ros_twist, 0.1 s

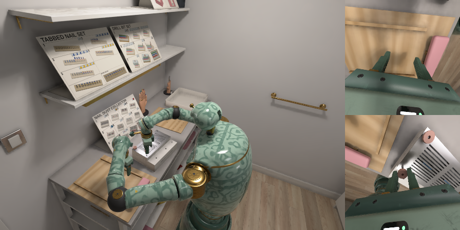R 474 38 140, 0 0 -100, 67 -74 0, 25. L 517 211 106, 1 0 -100, -99 13 -1, 64. Base. Camera 12 754 971, 33 -77 -55, -90 -43 7

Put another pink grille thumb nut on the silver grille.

right_twist: {linear: {x: 0.002, y: 0.003, z: -0.061}, angular: {x: 0.00, y: 0.00, z: 0.00}}
right_gripper: {position: 0.000}
left_twist: {linear: {x: 0.000, y: 0.000, z: 0.000}, angular: {x: 0.00, y: 0.00, z: 0.00}}
left_gripper: {position: 0.064}
cmd_vel: {linear: {x: 0.000, y: 0.000}, angular: {z: 0.00}}
